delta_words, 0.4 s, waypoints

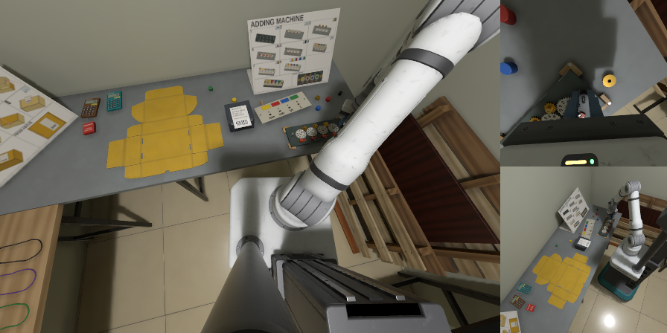R 442 664 471, -1 100 0, 89 1 -46, 17. Base. Camera 696, 0 93 36, 100 0 0

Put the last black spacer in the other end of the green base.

R up 3 tipaway 0 open 8 B500500500
